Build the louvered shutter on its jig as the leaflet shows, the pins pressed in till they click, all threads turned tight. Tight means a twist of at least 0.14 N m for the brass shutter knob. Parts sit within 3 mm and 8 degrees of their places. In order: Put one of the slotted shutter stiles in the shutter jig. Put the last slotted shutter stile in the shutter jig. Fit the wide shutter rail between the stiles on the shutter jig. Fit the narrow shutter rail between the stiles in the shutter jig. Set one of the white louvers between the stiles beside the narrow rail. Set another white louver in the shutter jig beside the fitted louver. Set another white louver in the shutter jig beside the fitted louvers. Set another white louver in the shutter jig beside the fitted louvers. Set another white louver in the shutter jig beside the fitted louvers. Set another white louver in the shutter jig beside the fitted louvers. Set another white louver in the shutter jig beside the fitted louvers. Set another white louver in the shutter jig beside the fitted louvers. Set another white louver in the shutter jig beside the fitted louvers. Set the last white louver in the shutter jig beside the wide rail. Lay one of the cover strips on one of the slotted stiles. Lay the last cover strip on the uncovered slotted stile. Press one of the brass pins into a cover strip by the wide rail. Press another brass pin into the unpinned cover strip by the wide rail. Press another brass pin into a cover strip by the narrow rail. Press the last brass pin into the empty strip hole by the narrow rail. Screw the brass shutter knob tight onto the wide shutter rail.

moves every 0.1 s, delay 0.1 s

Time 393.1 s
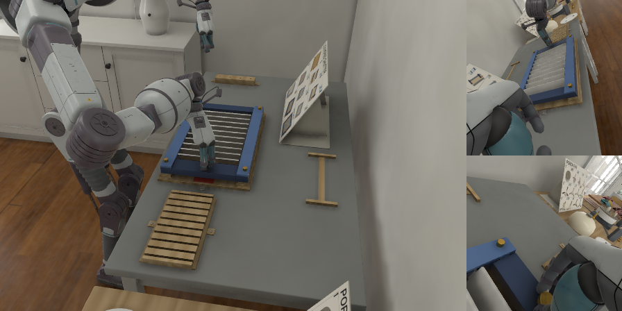C536 R479711537500600501521501402017t521539653i530575655m506577654e421639466 L472681702501600500470500595011t524464633i526419635m509446592e373598781

Rt504517495
hold
hold
hold
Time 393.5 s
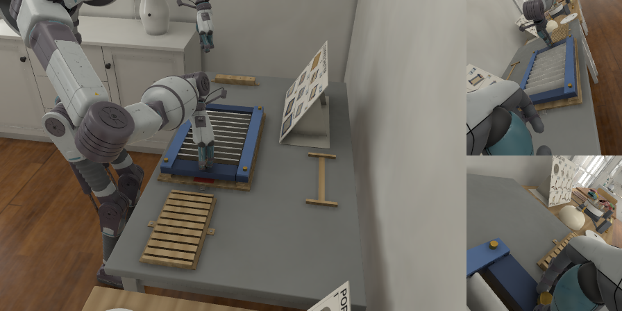C536 R479711537499600500514500401017t521539653i530575655m506577654e424637467 L472681702501600500470500595011t524464633i526419635m509446592e373598781

Rt501511497i500493498m500497499
Rt500502500i500499500m500499500
Rt500499500i500501500m500501500
hold
Rt500499500i500501500m500501500
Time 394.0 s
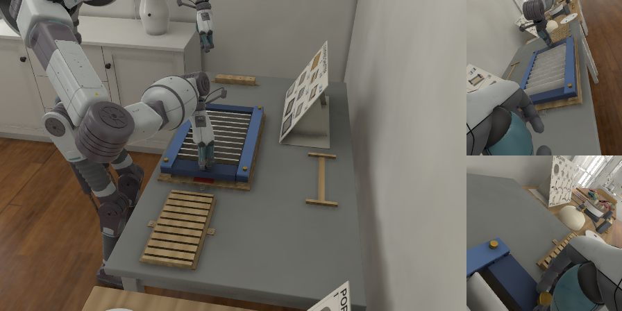C536 R479711537499600500514500401020t522537653i530577655m505578654e425637467 L472681702501600500470500595011t524464633i526419635m509446592e373598781

Ri500501500m500502500
Rt500496500i500504500m500505500
Ri499505500m500504500
Rm500502500
Ri500503500
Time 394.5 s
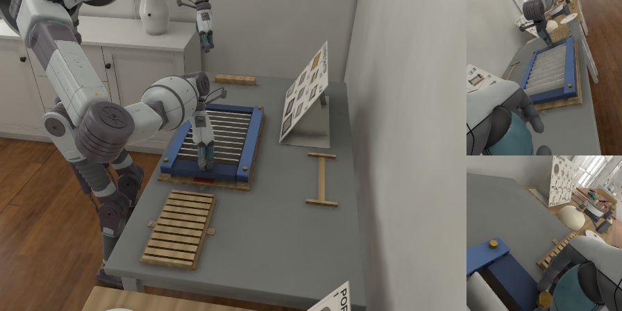C536 R479711537499600500514500401027t522534653i530580655m505582654e425637467 L472681702501600500470500595011t524464633i526419635m509446592e373598781

R500500500500496500500
R500500500500487500500
R500499500500474499500e492482486
R500499500500459499500m500501501
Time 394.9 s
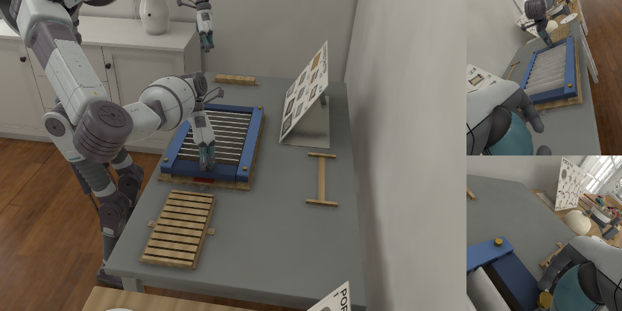C536 R479711537499600499526500403030t522533653i530583655m505582654e424636466 L472681702501600500470500595011t524464633i526419635m509446592e373598781

R499500501500448500500e472465469
R498500501501443500500
R498499501501442500500e455461465
R497500500501441500500
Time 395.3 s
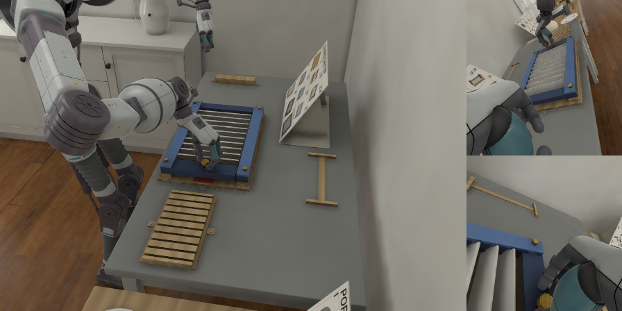C536 R479711538499600498578500437030t522533653i530583655m505583655e414623455 L472681702501600500470500595011t524464633i526419635m509446592e373598781

R498499500502443499500e457463473
R498499499502448499500
R498500499502452500500
R500499499502460500500e491472493
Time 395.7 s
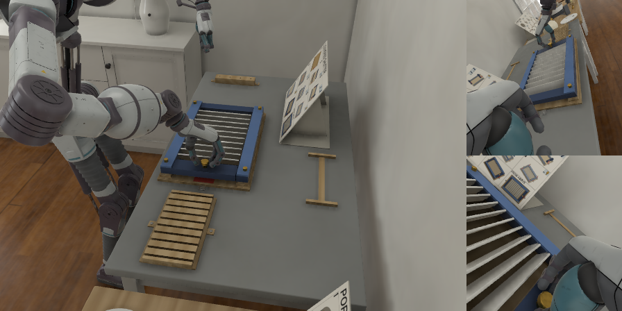C536 R477711538500600498598500520030t522533653i530583655m505583655e399609445 L472681702501600500470500595011t524464633i526419635m509446592e373598781

R501499499502468500500
R500499500501473501500
R500500500501474501500e515475503
R501499499501476501500e518476505
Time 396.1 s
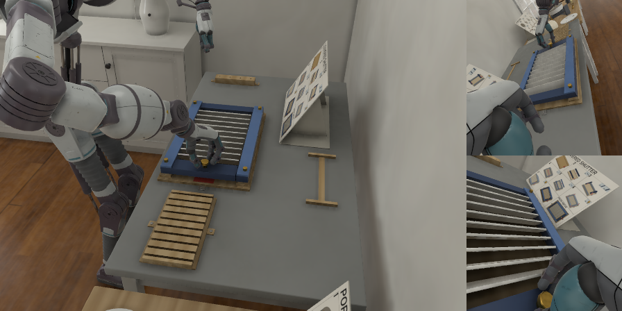C536 R477711538501600499579500561030t522533653i530583655m505583655e398599443 L472681702501600500470500595011t524464633i526419635m509446592e373598781

R501499499501479501500e519477506
R500500500500482501500e522477508
R501500499500484501500e523477509
R501500499500484501500e520482508
